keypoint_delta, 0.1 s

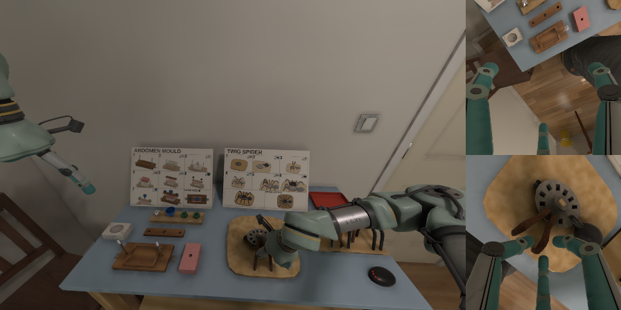R 130 547 290, -11 95 29, 98 4 21, 34, tips 0 -25 146, 21 13 147, -21 12 147. L -395 231 256, 0 100 0, 100 0 -1, 142, tips 0 82 147, 71 -41 147, -71 -41 147. Base. Camera 627, 0 50 87, 100 0 0

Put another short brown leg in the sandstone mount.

R501496500496500499505500501t500500500i500500500m500500500 L500500500500500500500500500
